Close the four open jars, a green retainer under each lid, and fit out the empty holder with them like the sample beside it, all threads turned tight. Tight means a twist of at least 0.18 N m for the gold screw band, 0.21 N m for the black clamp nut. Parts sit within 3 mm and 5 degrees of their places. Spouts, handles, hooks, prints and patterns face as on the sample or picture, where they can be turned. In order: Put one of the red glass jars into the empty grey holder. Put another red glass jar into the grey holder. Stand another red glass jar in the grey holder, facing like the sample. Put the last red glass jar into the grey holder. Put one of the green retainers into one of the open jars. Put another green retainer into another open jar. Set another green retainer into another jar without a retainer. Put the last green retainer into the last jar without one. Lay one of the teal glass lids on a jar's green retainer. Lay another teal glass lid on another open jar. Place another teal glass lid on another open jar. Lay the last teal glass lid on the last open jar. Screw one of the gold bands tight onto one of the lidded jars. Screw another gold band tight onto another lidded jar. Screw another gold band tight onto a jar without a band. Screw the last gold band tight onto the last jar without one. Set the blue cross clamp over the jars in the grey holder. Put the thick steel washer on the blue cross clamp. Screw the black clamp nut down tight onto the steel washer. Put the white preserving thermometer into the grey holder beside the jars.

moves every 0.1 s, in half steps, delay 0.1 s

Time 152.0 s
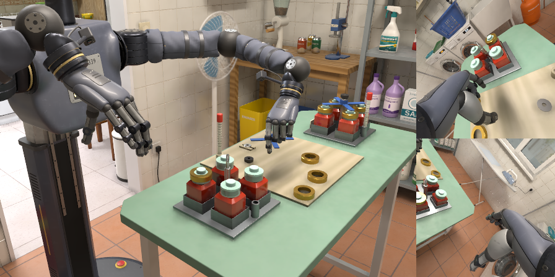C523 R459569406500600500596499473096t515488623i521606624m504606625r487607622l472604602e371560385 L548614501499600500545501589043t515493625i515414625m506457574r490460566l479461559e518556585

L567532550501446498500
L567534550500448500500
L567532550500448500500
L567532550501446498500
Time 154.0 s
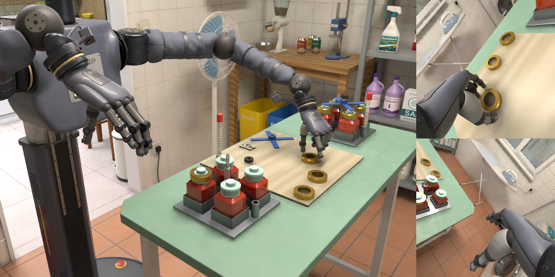C523 R459569406500600500596499473096t515488623i521606624m504606625r487607622l472604602e371560385 L580633525500600500459500591043t515493625i515414625m506457574r490460566l479461559e514559594

L500508500t500496500i500506500
hold
Lt500496500i500505500
Li500505500
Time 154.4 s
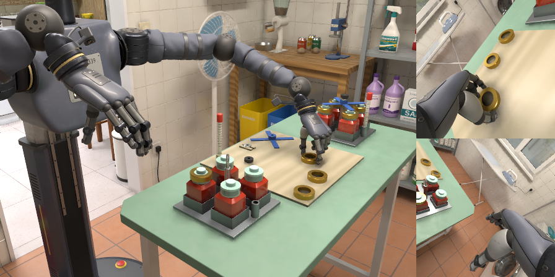C523 R459569406500600500596499473096t515488623i521606624m504606625r487607622l472604602e371560385 L581635525500600500459500591036t515489625i515420625m506457574r490460566l479461559e514560594

Lt500497500i500501500
Lt500494500i501507500
Lt501485498i502515498m500500497r500500497l500500497
Lt501479497i502522496
Lm500500497r500500497l501500497
L500498500t501477496i502523495m500500497r500500497l501499498
L500492500m500500497l501499498
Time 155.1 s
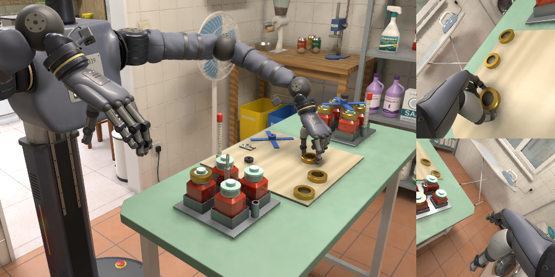C523 R459569406500600500596499473096t515488623i521606624m504606625r487607622l472604602e371560385 L581635525500600500459500591032t515487624i514422625m506457571r490460563l479461557e514560594

L498478499m500500497r500500497l500500498
L496466499m500500497r500500497l500500498
L492454491500494500500
L483446481500488500500m500500497r500499498l500499498
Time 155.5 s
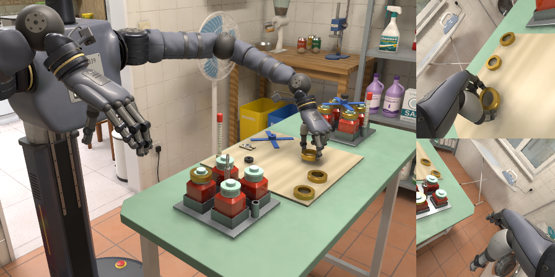C523 R459569406500600500596500473096t515488623i521606624m504606625r487607622l472604602e371560385 L580631525500600500459500591032t515487624i514422625m506457567r491460559l479460554e513559595

L467444462500480500500
Re500498500 L451446445499470502500e496460507
L443448432499464502500m500499498r499499499l500499499
L441450429500460500500
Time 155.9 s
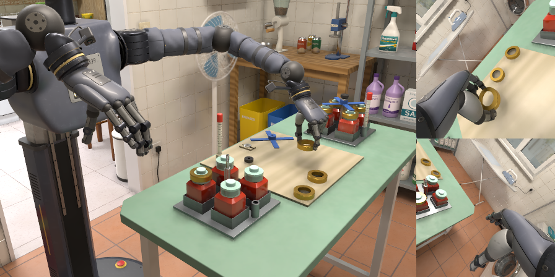C523 R459569406500600500596500473096t515488623i521606624m504606625r487607622l472604602e371560385 L574619518500600500446500584032t515487624i514422625m506457564r491459558l479459552e512552598

L441450429500458500500
L441450431500458500500m500499500r500499499
L439450429499460502500e519468449
L439454429499460502500e521462433
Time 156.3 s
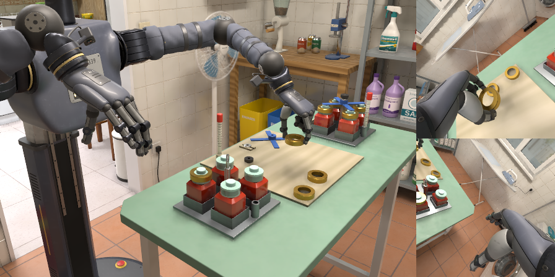C523 R459569406500600500596499473096t515488623i521606624m504606625r487607622l472604602e371560385 L560608502501600500423500564033t515487624i514422625m506456563r490458557l478458551e514546593

L438460426500458500500
L435468423500456500500
L433482421499456502500
L433492421499454502500e510476378
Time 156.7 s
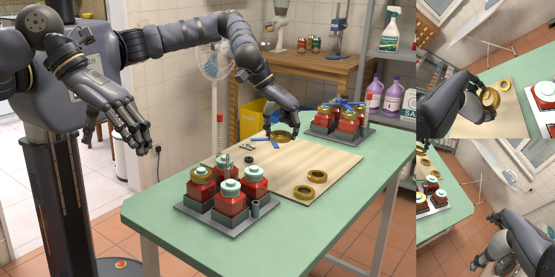C523 R459569406500600500596499473096t515488623i521606624m504606625r487607622l472604602e371560385 L547599486501600500407501537033t515487624i514422625m506455563r490458556l478458551e519539576

L433498421500454500500
L431498420500454500500
L431500420500456500500
L431502420500456500500e470498371
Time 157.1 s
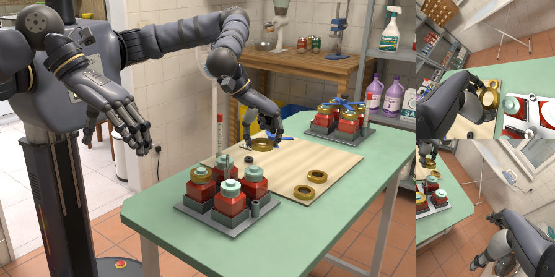C523 R459569406500600500596500473096t515488623i521606624m504606625r487607622l472604602e371560385 L530598467500600500400500500033t515487624i514422625m506455563r490458556l478458551e518535542

L435508423500456500500e461504374
L437514428500460500500e457516388
L449528444500468500500e463528412
L467540463500478500500e471528440
